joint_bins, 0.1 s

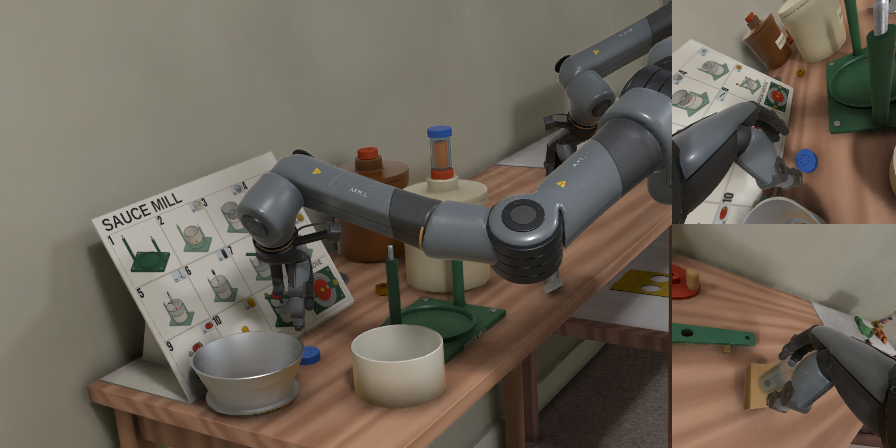R joints 66 100 -80 131 -128 73 -77, 437 -330 81, 0 1 -100, 70 -71 -1, 53, tips 17 12 124, 27 82 125, 6 82 125, -13 40 66. L joints 20 61 -3 82 92 -84 -57, 558 447 82, 0 0 -100, -51 86 1, 57, tips 17 -10 124, 27 -83 125, 6 -84 124, -13 -40 67. Torso joints 618. Camera -325 1615 660, 54 -79 -29, -84 -54 -9

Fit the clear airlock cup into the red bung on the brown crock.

128 128 128 128 128 128 128 137 128 130 128 128 126 128 128 126 128 128 128 128 128 128 128 128 128 128 128 152 128 128 128 128 128 128 128 128 128 128 128 128 128
